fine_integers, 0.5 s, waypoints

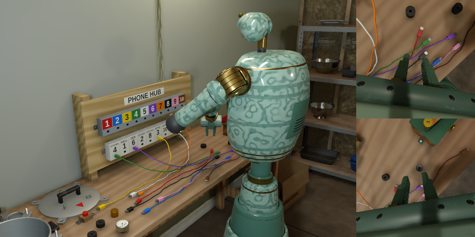R 360 -293 241, 20 -16 -97, -63 -78 0, 26. L 330 -40 158, 25 -34 -91, -81 -59 0, 26. Base. Camera -653 1362 818, 62 -72 -32, -76 -65 -2
36001,-29337,24114,28663,-10065,3652,2629,33010,-3992,15770,25763,-13148,5686,2618,0,0,0

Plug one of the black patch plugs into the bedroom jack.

36031,-29342,24080,28661,-10064,3649,2629,30722,-6892,5143,19607,-19048,5183,2618,9,-2,-1
